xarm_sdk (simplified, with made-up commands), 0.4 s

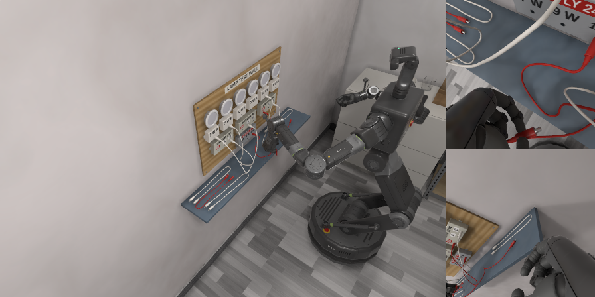R 314 -207 1011, 8 100 -6, 94 -9 -33, 9, tips 18 30 107, 18 64 108, 7 43 74, -10 41 66, -22 39 60. L 453 365 967, -16 -58 -80, -38 -71 59, 0, tips 18 -34 107, 21 -54 109, 7 -45 62, -10 -44 56, -22 -42 51. Base. Camera -178 1490 2149, 50 -54 -68, -77 -64 -5
right.set_servo_cartesian([314.4, -206.7, 1010.7, -99.9, -70.6, 4.8])
right.set_gripper_position(78)
right.move_thumb(17.7, 29.9, 106.7)
right.move_index(17.6, 64.2, 107.9)
right.move_middle(6.6, 43.2, 74.3)
right.move_ring(-9.7, 40.5, 65.6)
right.move_little(-21.7, 38.9, 59.5)
left.set_servo_cartesian([453.3, 364.5, 967.1, 143.6, -6.2, -23.3])
left.set_gripper_position(3)
left.move_thumb(18.1, -34.4, 107.2)
left.move_index(21.3, -54.2, 109.3)
left.move_middle(6.5, -45.4, 62.5)
left.move_ring(-10.1, -43.7, 56.0)
left.move_little(-21.8, -42.1, 51.0)
base.move(0.0, 0.0, 0.0)

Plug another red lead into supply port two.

right.set_servo_cartesian([314.4, -207.0, 1010.6, -99.9, -70.6, 4.8])
right.set_gripper_position(76)
right.move_thumb(17.8, 30.4, 106.2)
right.move_index(17.7, 64.2, 108.0)
right.move_middle(6.6, 43.2, 73.5)
right.move_ring(-9.7, 40.5, 64.9)
right.move_little(-21.4, 38.9, 59.1)
left.set_servo_cartesian([466.9, 366.9, 983.5, 131.7, -12.8, 2.9])
left.set_gripper_position(0)
left.move_thumb(20.4, -46.9, 100.7)
left.move_index(20.6, -42.8, 102.1)
left.move_middle(6.5, -45.4, 61.9)
left.move_ring(-10.6, -43.3, 55.5)
left.move_little(-21.3, -42.1, 51.1)
base.move(-0.1, 0.0, 0.0)
